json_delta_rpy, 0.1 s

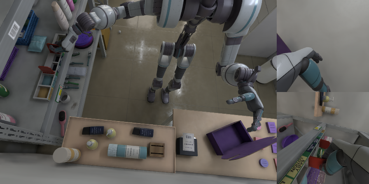R 163 -848 201, 1 -93 -36, 100 1 1, 0, tips 21 49 153, 30 67 154, 7 67 154. L 571 137 376, 61 -78 15, -79 -61 4, 119, tips 21 13 152, 30 -130 154, 6 -130 154. Base. Camera 760 -348 1045, -37 4 -93, -5 100 6

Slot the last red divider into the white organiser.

{"right": {"position": {"x": -0.5, "y": -1.5, "z": -1.4}, "rotation": {"roll": 1.4, "pitch": -0.2, "yaw": 0.0}}}
